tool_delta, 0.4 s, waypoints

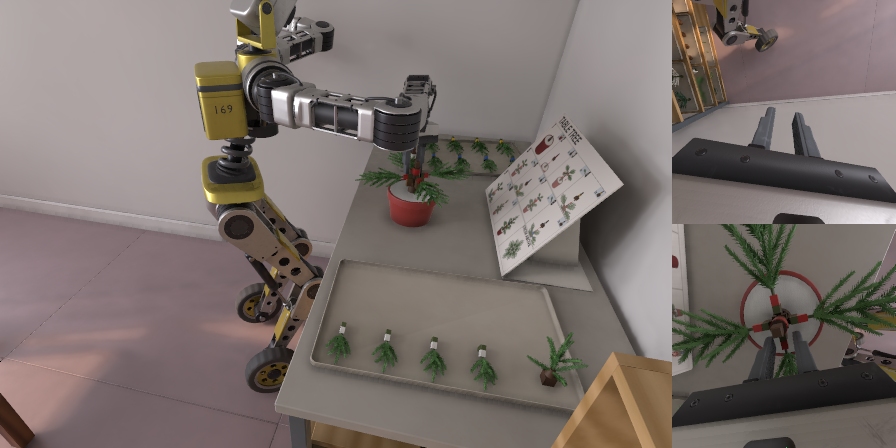R 213 460 949, 3 99 -16, -98 0 -20, 25. L -327 362 1585, -9 98 -15, -86 0 50, 25. Base. Camera 1376, 1 56 83, 100 -1 0

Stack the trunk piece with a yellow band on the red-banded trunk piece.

R500501487500500500500 L500500500 B500500500
